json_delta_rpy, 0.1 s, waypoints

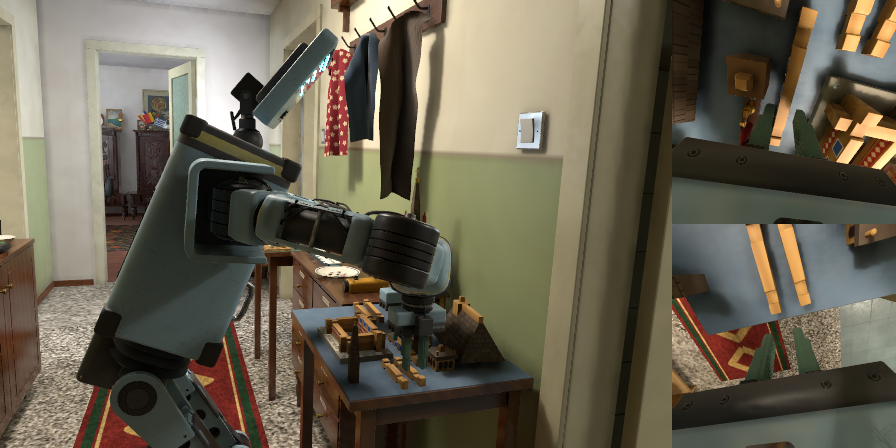R 414 -268 69, 0 0 -100, 100 0 0, 25. L 485 -43 39, 0 0 -100, -100 -2 0, 25. Base. Camera -41 -1168 517, 29 94 -16, 96 -29 3

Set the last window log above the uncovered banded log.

{"right": {"position": {"x": -0.2, "y": 0.1, "z": -0.4}, "rotation": {"roll": -0.1, "pitch": 0.0, "yaw": 0.4}}, "left": {"position": {"x": 0.0, "y": 0.0, "z": -2.0}, "rotation": {"roll": -0.3, "pitch": 0.1, "yaw": -0.2}}, "base": {"forward": -0.3, "left": -0.2, "turn_left": 0.0}}
